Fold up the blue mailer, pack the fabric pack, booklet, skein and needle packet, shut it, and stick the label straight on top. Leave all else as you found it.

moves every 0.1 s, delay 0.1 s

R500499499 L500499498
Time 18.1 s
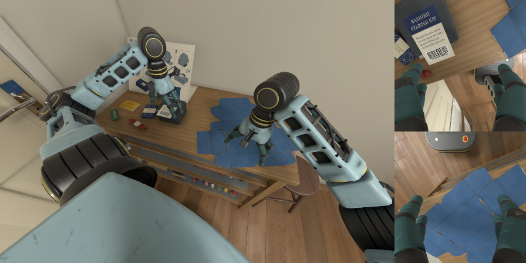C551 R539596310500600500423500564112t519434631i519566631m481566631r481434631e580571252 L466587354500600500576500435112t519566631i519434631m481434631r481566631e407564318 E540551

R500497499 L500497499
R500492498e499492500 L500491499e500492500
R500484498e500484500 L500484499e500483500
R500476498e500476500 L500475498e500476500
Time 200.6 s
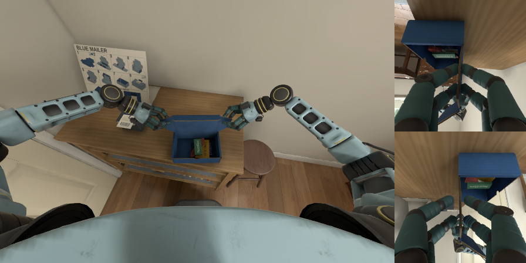C558 R530618336426567500502502400019t519481630i519516630m481517630r481483630e607582268 L463618335574567497501503600000t519506630i519493631m481493630r481506630e382557275 E500558

Rt500503501i500497501m500497501r500503501
Rt500503501i500496501m500496501r500504501
R500500499t500504500m500496500
Rt500505500i500495500m500495500r500505500
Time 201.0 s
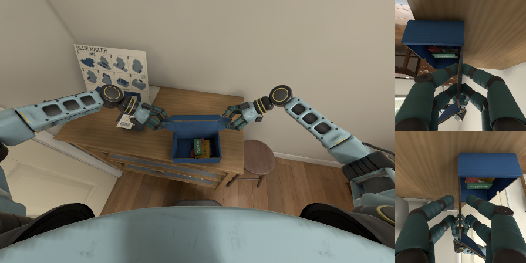C558 R530618336426567500502502400015t519484631i519515631m481515631r481484631e607582268 L463618335574567497501503600000t519506630i519493631m481493630r481506630e382557275 E500558

Rt500505500i500494500m500495500r500506500
Rt500505500i500494500m500495500r500506500
Rt500505500i500494500m500495500r500505500 Lt500486493i500527482m500528481r500477486
Rt500505500i500494500m500495500r500506500
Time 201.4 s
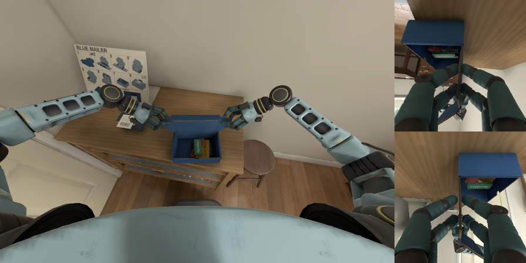C558 R530618336426567500502502400004t519489631i519510631m481510631r481490631e607582268 L463618335574567497501503600000t519506630i519493631m481493630r481506630e382557275 E500558

Rt500505500m500495500r500506500
Rt500503499i500494498m500495498r500506498
Rt500509495i500483491m500485492r500516491
Rt500516491i500474483m500475485r500525484
Rt500517490i500472481m500474483r500527482
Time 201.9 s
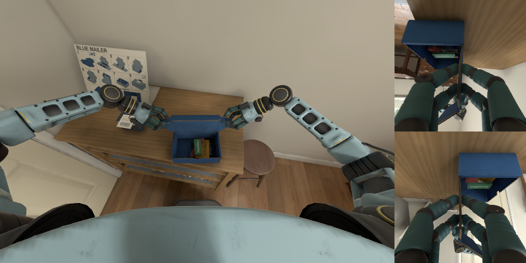C558 R530618336426567500502502400000t519493631i519507632m481507631r481493631e607582268 L463618335574567497501503600000t519507630i519494630m481493630r481506630e382557275 E500558

Ri500473482
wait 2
R501500495500512500500 L500500495502487501500
R500500490500524500500 L501501491505475501500
R499500486500533500500 L502500486505466501500
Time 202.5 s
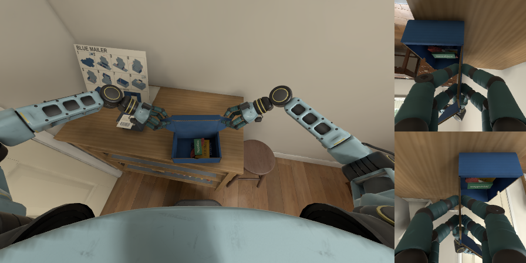C559 R530618336426567502498501400000t519493630i519506631m481506631r481493631e608582267 L463618335574567500498503600000t519507630i519494630m481493630r481506630e381557274 E500558

R498500485501535501500 L503500485503464500500
R497500487501534501500 L504500487501465499500
R495500489500532501500 L506500488500468498500
R494500489500530501500 L507500489499470498500t500483492i500524484m500527482
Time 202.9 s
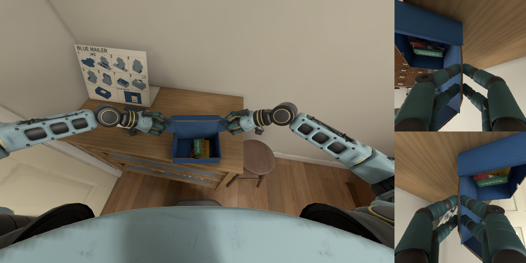C558 R529618333433567532459502409000t519492630i519505631m481507631r481494631e615577257 L463619332566567533457498590000t519508631i519495630m481494630r481506630e375554265 E500558

R493500489500531501500i500475484r500525484 L508500489499469499500e499519494
R489500489500536501500 L510500490500463499500
R487500489500543501500 L513500491501456499500
R485500492501548502500 L516499493501452498500
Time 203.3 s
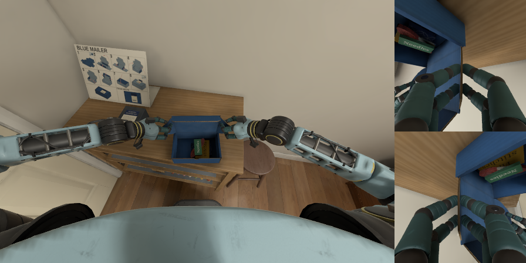C558 R527619329449567554428502430000t519492630i519505630m481506630r481494631e615580252 L465619329550567555427499568000t519508631i519495630m481494630r481507630e375558263 E500558

R484500494501550502500 L517499495502451498500
R483501494503548502500 L517500495504452497500
R484503491508544503500e430548502 L516503492509456497500
R488508484519533504500e456529488 L513508485519467497500e555545524
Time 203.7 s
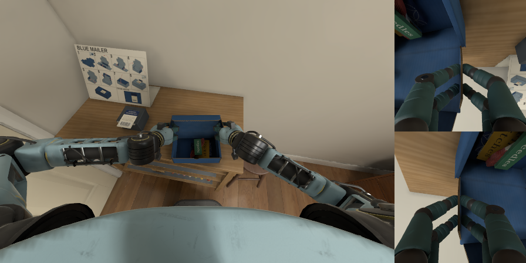C558 R522619327491564576401500487000t519492630i519505630m481506630r481493631e590607252 L470619327508565576401500511000t519508631i519495630m481494630r481507630e393578280 E500558

R492513478528521504500e483514476 L509513479528479497500e543539508
R497517476532509502500e504503472 L505517476532491498500e527530497
R499518478531502501500e511497477 L502518478531498499500e516528487
R500519481529497499500e512495484 L500518481529502501500e508527479
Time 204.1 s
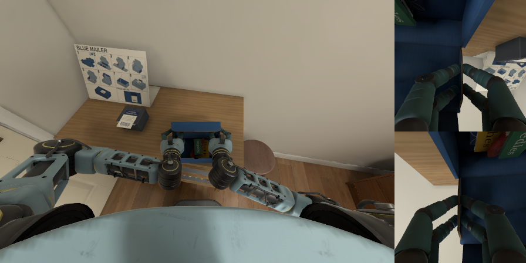C558 R520622321510537592401496512000t519492630i519505630m481506630r481493631e587610244 L473623321490538592401504487000t519508631i519495630m481494630r481507630e405590281 E500558

R501519484527495498500e509496490 L499519484527504502500e504527473
R501520486526495497500e505498495 L498520486526505503500e503526471
R501519488524495497500 L498518488524505504500e504523473
R500513492516496498500 L499513491516503503500e503515481
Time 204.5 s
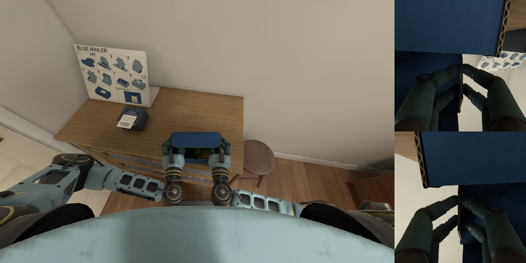C558 R521628316506505600400496506000t519492630i519505631m481506630r481493631e589609242 L472629316493505600400505493000t519508631i519495630m481494630r481507630e406599272 E500558

R500507495 Lt500483491m500526483r500475485
R500502498502499500500 L501501498502501500500
hold
hold
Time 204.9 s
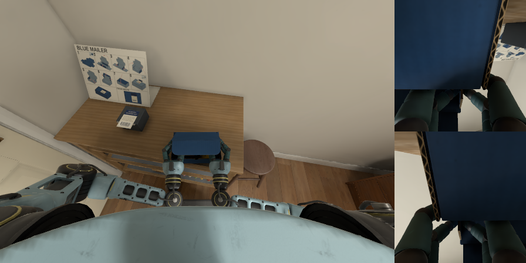C558 R521631315503495600400496503000t519492630i519505630m481506630r481493631e589609242 L472631315495495600400504496000t519508631i519495630m481494630r481507630e407601269 E500558

Rt500512494i500482489m500482490r500519489
Rt500504499i500494498m500495498r500506498
Rt500499500i500501500m500501500r500499500
Rt500497500i500503500m500503500r500497500
Rt500495500i500506500m500505500r500494500
Rt500488500i500514500m500512500r500488499
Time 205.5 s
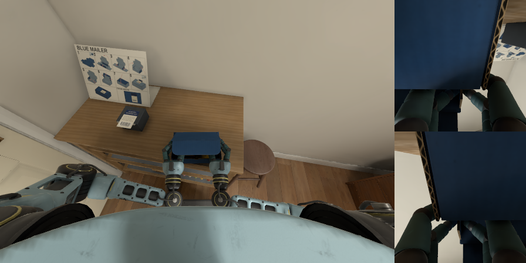C558 R521631315503495600400496503002t519489631i519508631m481509630r481490631e589609242 L472631315496495600400504496000t519508631i519495630m481494630r481507630e407601269 E500558

Rt500488499i500512500r500488499
Rt500493500i500508500r500493500 L500500499
Rt500499500r500498500
Rt500502500
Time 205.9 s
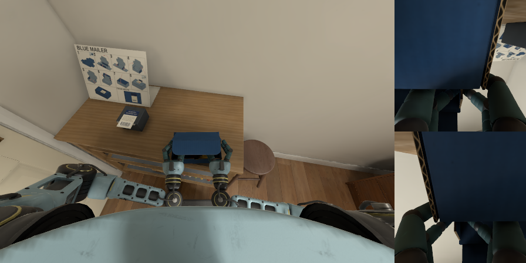C558 R521631315503495600400496503026t519478631i519520631m481520631r481479631e589609242 L472631315496495600400504496000t519508631i519495630m481494630r481507630e407601269 E500558

Rt500502500
hold
R500500494
R500501477
R500503458500499499500
R500503446
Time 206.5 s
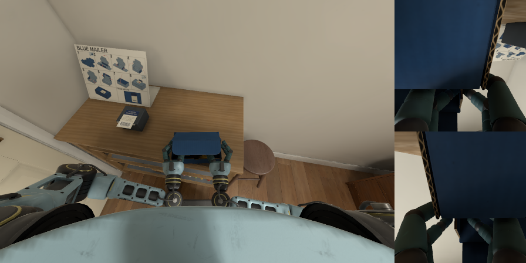C558 R521631313503495600400496503024t519480631i519520631m481520631r481479631e589609241 L472631315496495600400504496000t519508631i519495630m481494630r481507630e406601269 E500558

R502502446498499496500t500498500i500502500m500502500r500498500 Li500524485m500525484
R511499460488499483500
R524497478477498470500t500496500i500504500m500504500r500496500e532477489
R541503499471495463500e545465501
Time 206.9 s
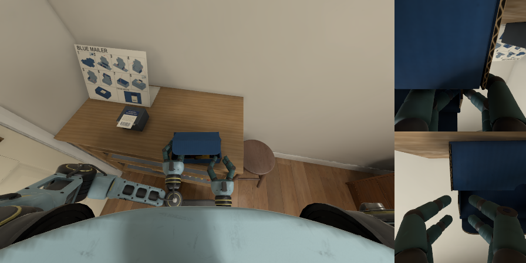C558 R523632294501504600400509501027t519478631i519522631m481522631r481478631e596605232 L472631315496495600400503496000t519508631i519495630m481494630r481507630e407601270 E500558

R553510514472493465500e549456511
R558514524477492471500e547450516
R558514530481492477500
R558511534483492480500
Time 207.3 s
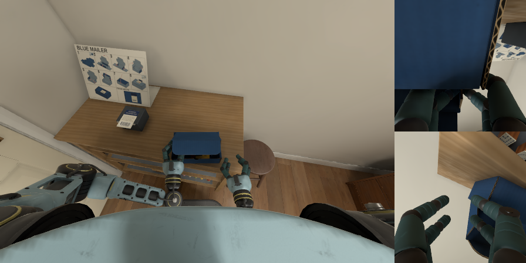C558 R538635298501533594411543486032t519476631i519524631m481524631r481475631e609592235 L472631315496495600400503496000t519508631i519495630m481494630r481507630e406601269 E500558

R558508538482491480500
R557500541480488478500
R554491544476484476500
R542478542472478473500
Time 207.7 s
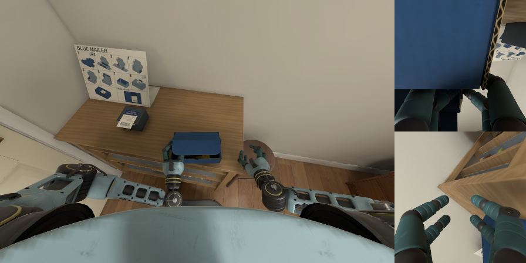C558 R559640311501553585427558464033t519475631i519524631m481524631r481475631e620573241 L472631315496495600400504496000t519508631i519495630m481494630r481507630e406601269 E500558

R523465537469474473500
R494454525468469475500
R469450512468467478500
R451453499471468483500
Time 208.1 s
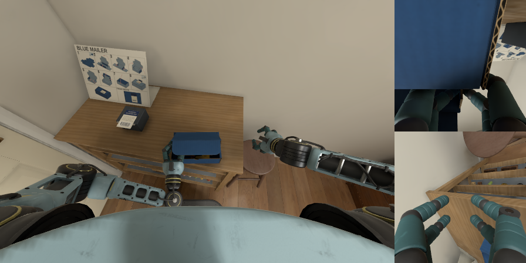C558 R569630324501579562463558427033t519475631i519524631m481524631r481475631e623559245 L472631315496495600400504496000t519508631i519495630m481494630r481507630e406601269 E500558

R442459491475472488500
R438466486480477491500
R436471483483481493500
R433475481486484495500e450521564
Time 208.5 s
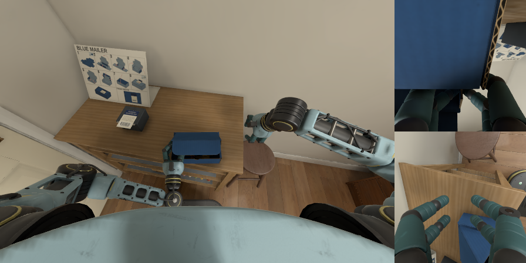C558 R551615323499594535501535406033t519475631i519524631m481524631r481475631e616571262 L472631315496495600400503496000t519508631i519495630m481494630r481507630e406601269 E500558

R430478479489487496500e448505563
R430482479492491497500e448489559
R431486478495494498500e449479553
R431491478498498500500e448470547
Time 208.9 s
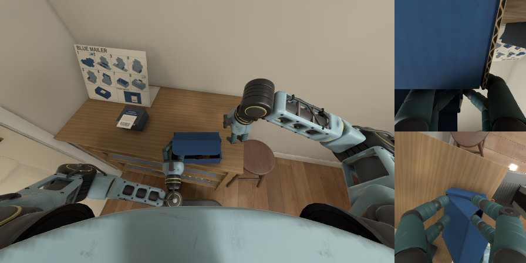C558 R525606315499598520519520404033t519475631i519524631m481524631r481475631e594572289 L472631314496495600400503496000t519508631i519495630m481494630r481507630e406601269 E500558

R433496478502503501500e446464541
R438506481510513503500e446472532
R449516484515519505500
R467522487515516505500
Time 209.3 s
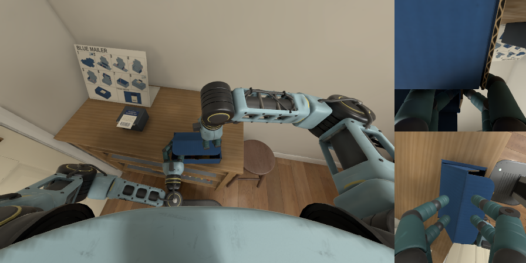C558 R502605309500597526512526404033t519475631i519524631m481524631r481475631e575562301 L472631314496495600400503496000t519508631i519495630m481494630r481507630e407601269 E500558

R485523490511509504500
R496522494508503502500
R500519497507500501500
R500513498
